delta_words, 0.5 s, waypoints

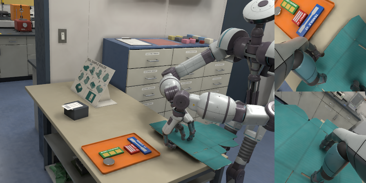R 347 737 1395, 0 100 -1, 61 -1 -79, 90, tips 21 3 154, 30 113 154, 6 113 154. L 285 704 1246, 53 84 14, 81 -55 21, 45, tips 21 -26 153, 30 -93 155, 6 -90 155. Base. Camera 759, 3 33 94, 100 -9 0

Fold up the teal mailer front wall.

R down 11 tipaway 0 close 1t500503500i500501500m499505502 L right 31 up 11 near 3 tipnear 3 cw 1 tipleft 10 close 2t500500500i499504500m500500500 B500500500
